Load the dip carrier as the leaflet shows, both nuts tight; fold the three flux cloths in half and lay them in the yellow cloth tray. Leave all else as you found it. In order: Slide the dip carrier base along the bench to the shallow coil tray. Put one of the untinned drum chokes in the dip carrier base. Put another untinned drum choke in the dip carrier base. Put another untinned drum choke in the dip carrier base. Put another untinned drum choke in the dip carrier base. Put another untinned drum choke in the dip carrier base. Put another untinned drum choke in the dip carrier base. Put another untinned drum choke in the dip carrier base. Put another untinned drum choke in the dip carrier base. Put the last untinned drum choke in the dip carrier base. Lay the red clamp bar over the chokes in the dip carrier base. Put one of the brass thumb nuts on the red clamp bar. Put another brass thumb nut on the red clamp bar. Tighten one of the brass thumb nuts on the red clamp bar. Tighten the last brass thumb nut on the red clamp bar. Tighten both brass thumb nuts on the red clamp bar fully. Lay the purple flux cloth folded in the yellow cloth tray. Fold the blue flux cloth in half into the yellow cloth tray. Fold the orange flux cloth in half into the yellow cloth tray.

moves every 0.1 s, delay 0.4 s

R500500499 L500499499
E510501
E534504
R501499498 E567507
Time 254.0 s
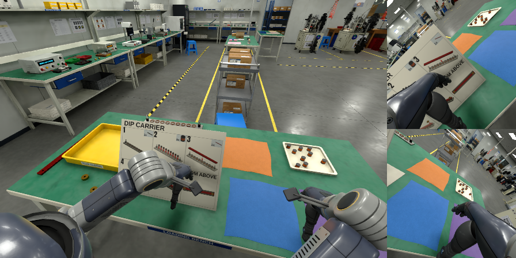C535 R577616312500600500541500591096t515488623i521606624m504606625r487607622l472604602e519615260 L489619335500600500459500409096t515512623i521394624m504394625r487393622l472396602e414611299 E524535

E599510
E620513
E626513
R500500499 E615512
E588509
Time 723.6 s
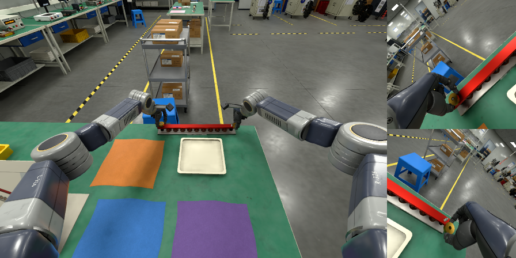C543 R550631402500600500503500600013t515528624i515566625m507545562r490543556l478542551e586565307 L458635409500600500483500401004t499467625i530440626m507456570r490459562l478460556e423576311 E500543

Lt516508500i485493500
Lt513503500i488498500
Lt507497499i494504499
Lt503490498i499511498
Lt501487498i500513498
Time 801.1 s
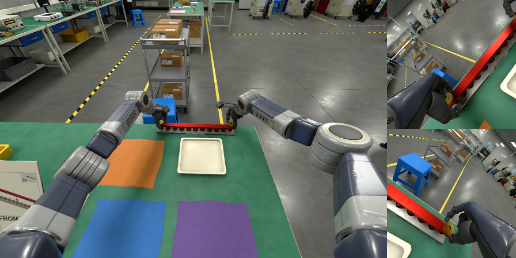C543 R546634408500600500503500600010t498529625i532563626m507545569r490542562l478541557e578568311 L459636409500600500466500406022t515479624i515428625m506457574r490460566l478461559e430587309 E500543

Rt510505499i494494497
Rt511505499i493494497
Rt512506498i493494497
Rt512507498i492493497
Rt512509497i493492497
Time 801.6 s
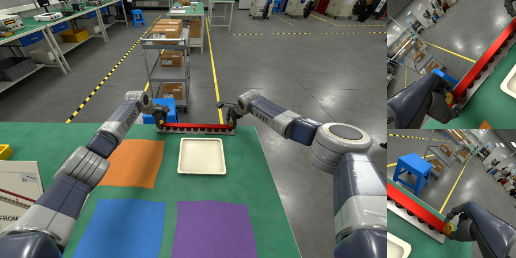C543 R546634408500600500503500600004t501534625i529560626m507545569r490542562l478541557e578568311 L459636409500600500466500406022t515479624i515428625m506457574r490460566l478461559e430587309 E500543

Rt511510497i495491497
Rt509511497
Rt504499500i498501500
Rt502497500i498504500
Rt501496500i499504500
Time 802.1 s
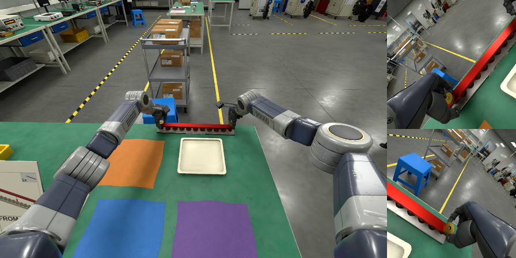C543 R546634408500600500503500600013t510528625i519566626m507545569r490542562l478541557e578568311 L459636409500600500466500406022t515479624i515428625m506457574r490460566l478461559e430587309 E500543

Rt494498500i505502500
Rt487502500i512498500
Rt483507500i516494500
Rt487509499i512492499
Rt496510499i505492499
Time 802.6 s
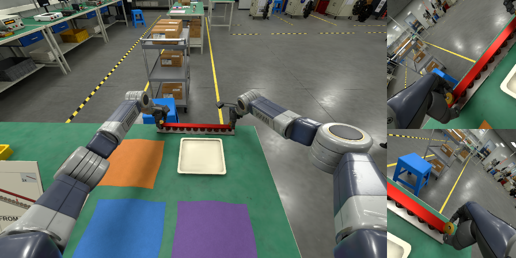C543 R546634408500600500503500600018t516524625i514569625m507545569r490542562l478541557e578568311 L459636409500600500466500406022t515479624i515428625m506457574r490460566l478461559e430587309 E500543

Rt504510500i497490499
Rt508510499i494489498
Rt509507500i494492498
Rt509506500
Rt510505499i495493497
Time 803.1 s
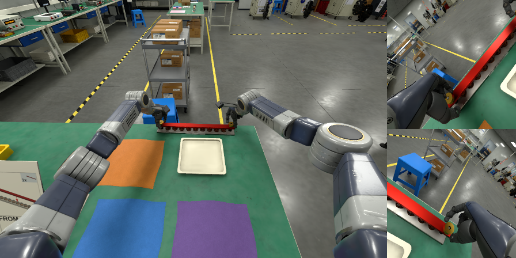C543 R546634408500600500503500600007t498532625i532562625m507545569r490542562l478541557e578568311 L459636409500600500466500406022t515479624i515428625m506457574r490460566l478461559e430587309 E500543

Rt511506499i494494497
Rt512506498i493494497
Rt513507498i492493497
Rt513508498i493492497
Rt512509498i494491498
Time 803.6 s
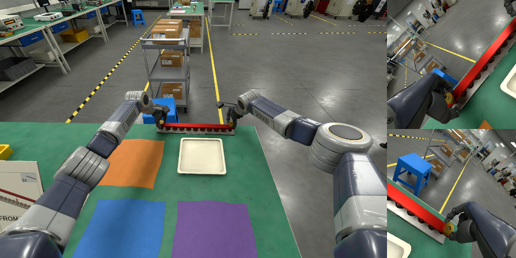C543 R546634408500600500503500600005t501533625i528561626m507545569r490542562l478541557e578568311 L459636409500600500466500406022t515479624i515428625m506457574r490460566l478461559e430587309 E500543

R499499498
Rt505500500i497500500
Rt503497499i498503499
Rt502495499i499504499
Rt497497500i502502500
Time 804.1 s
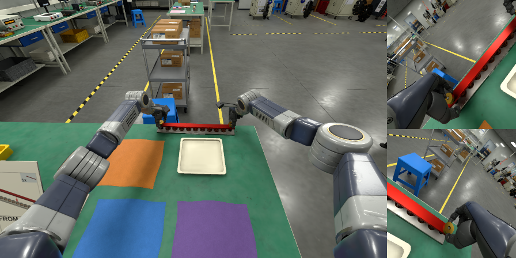C543 R547634408500600500503500600013t512528625i518567626m507545569r490542562l478541557e578568311 L459636409500600500466500406022t515479624i515428625m506457574r490460566l478461559e430587309 E500543

Rt489500500i509500500
Rt484505500i515495500
Rt484508500i515492500
Rt492509500i508492500
Rt501510500i500491499
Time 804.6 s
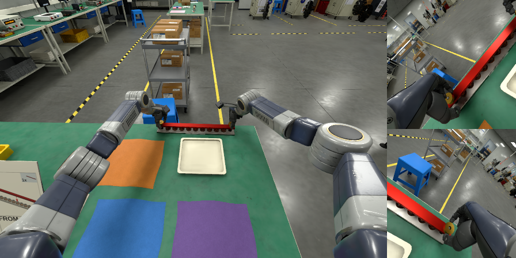C543 R546634408500600500503500600019t516524625i515570625m507545569r490542562l478541557e578568311 L459636409500600500466500406022t515479624i515428625m506457574r490460566l478461559e430587309 E500543

Rt507511500i494489498
Rt508510499i494490497
Rt509506500i495493498
Rt510505500i495494498
Rt510504499i494495497
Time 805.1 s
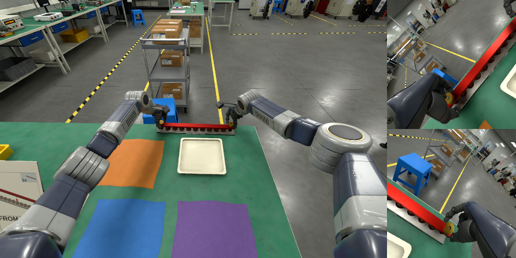C543 R546634408500600500503500600005t498533625i531561625m507545569r490542562l478541557e578568311 L459636409500600500466500406022t515479624i515428625m506457574r490460566l478461559e430587309 E500543

Rt511505498i493495497
Rt512506498i493494497
Rt512507498i493493498
Rt511508498i494492498
Rt509510497i495491497
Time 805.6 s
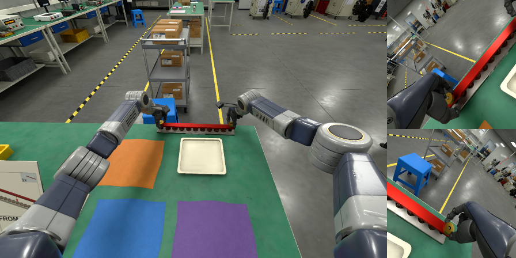C543 R546634408500600500503500600006t502532625i527561626m507545569r490542562l478541557e578568311 L459636409500600500466500406022t515479624i515428625m506457574r490460566l478461559e430587309 E500543

Rt507510497
Rt503498500i498502500
Rt502495500i499505500
Rt499496500i500505500
Rt493498500i507502500
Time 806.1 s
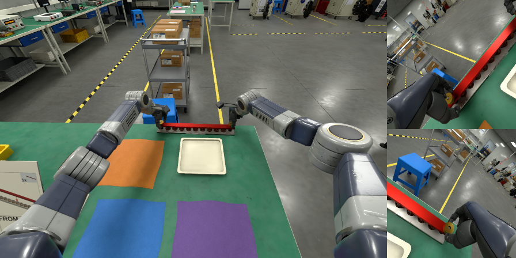C543 R547634408500600500503500600012t513528625i517566626m507545569r490542562l478541557e578568311 L459636409500600500466500406022t515479624i515428625m506457574r490460566l478461559e430587309 E500543

Rt485503500i513497500
Rt483507500i516493500
Rt488509499i511492499
Rt497510499i503491499
Rt505511500i496490499
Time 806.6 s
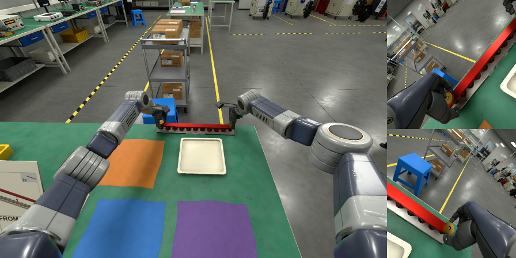C543 R546634408500600500503500600019t514523625i516570625m507545569r490542562l478541557e578568311 L459636409500600500466500406022t515479624i515428625m506457574r490460566l478461559e430587309 E500543

Rt509510500i494490498
Rt509506500i495493498
Rt509505500i495494498
Rt509504499i494494497
Rt511504499i494495497
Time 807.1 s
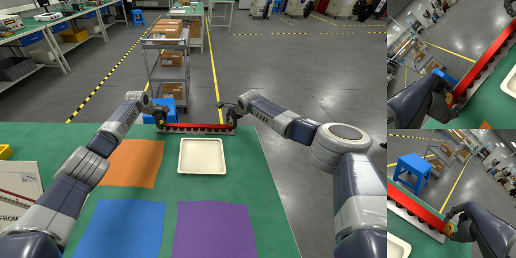C543 R546634408500600500503500600003t499535625i531559625m507545569r490542562l478541557e578568311 L459636409500600500466500406022t515479624i515428625m506457574r490460566l478461559e430587309 E500543

R500500498t512505498i493494497
Rt513506498i493494497
Rt512508498i492493498
Rt511509498
Rt509510498
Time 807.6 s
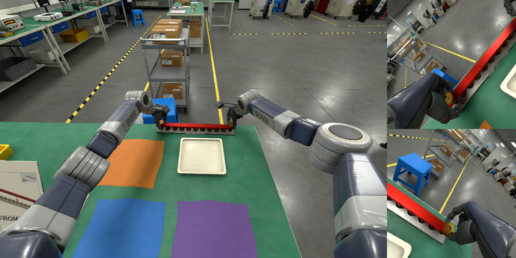C543 R546634408500600500503500600006t502532625i526562625m507545569r490542562l478541557e578568311 L459636409500600500466500406022t515479624i515428625m506457574r490460566l478461559e430587309 E500543

Rt505499500i498501500
Rt503496500i498504500
hold
Rt495497500i503503500
Rt488501500i511499500
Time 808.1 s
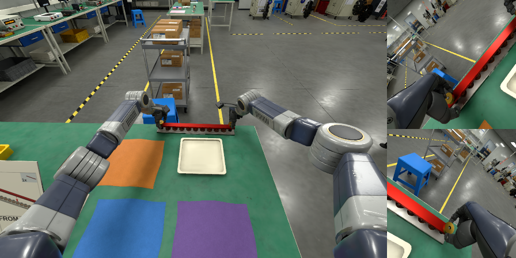C543 R546634408500600500503500600013t514528625i516566626m507545569r490542562l478541557e578568311 L459636409500600500466500406022t515479624i515428625m506457574r490460566l478461559e430587309 E500543

Rt483506500i516494500
Rt485508499i514492499
Rt493509499i506492499
Rt503510499i499491498
Rt508511500i494489498
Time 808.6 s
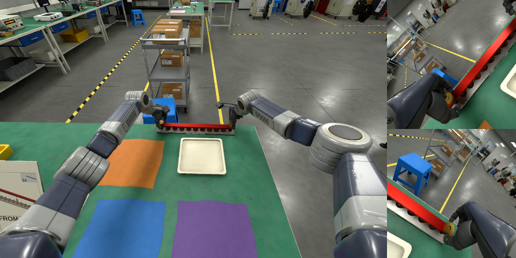C543 R546634408500600500503500600019t511524625i519570626m507545569r490542562l478541557e578569311 L459636409500600500466500406022t515479624i515428625m506457574r490460566l478461559e430587309 E500543

Rt509507500i494492498
Rt509506500
Rt509505500i495494498
Rt510505499i494494498
Rt511505498i493494497
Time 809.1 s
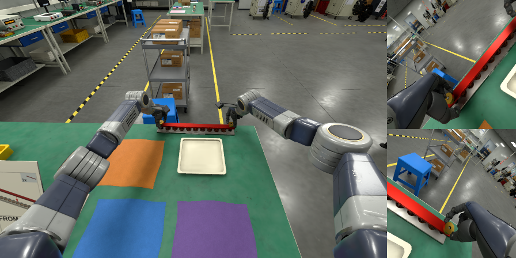C543 R546634408500600500503500600003t500534625i531560625m507545569r490542562l478541557e578568311 L459636409500600500466500406022t515479624i515428625m506457574r490460566l478461559e430587309 E500543

Rt513506498i493494497
Rt513507498i493493497
Rt512509497i494492497
Rt510510497
Rt505500500i496500500
